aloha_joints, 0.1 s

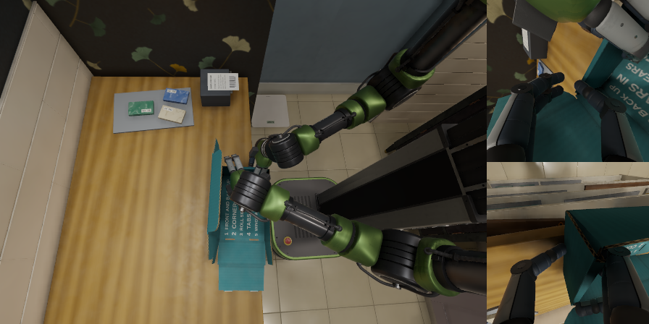R joints -27 -13 99 -31 -84 -56, 410 -97 878, 30 26 -92, -8 97 24, 9, tips 0 -9 141, 12 17 145, -12 15 145. L joints -28 5 90 9 -86 -48, 479 -100 961, 19 -77 -61, -14 59 -79, 15, tips 0 19 147, 12 -14 146, -12 -13 146. Torso joints 792. Base. Camera 505 143 1675, -8 -33 -94, -100 6 7
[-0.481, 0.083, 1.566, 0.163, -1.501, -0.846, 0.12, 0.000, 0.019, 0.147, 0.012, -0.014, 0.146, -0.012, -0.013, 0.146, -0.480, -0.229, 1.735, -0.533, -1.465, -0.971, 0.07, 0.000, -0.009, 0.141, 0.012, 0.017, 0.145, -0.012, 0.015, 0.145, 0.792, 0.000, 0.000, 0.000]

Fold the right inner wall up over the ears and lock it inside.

[-0.489, 0.083, 1.598, 0.160, -1.540, -0.833, 0.35, 0.000, 0.047, 0.150, 0.012, -0.014, 0.146, -0.012, -0.014, 0.147, -0.469, -0.236, 1.748, -0.527, -1.461, -0.979, 0.00, 0.000, 0.004, 0.135, 0.012, 0.004, 0.140, -0.012, 0.000, 0.139, 0.791, 0.000, 0.000, 0.000]
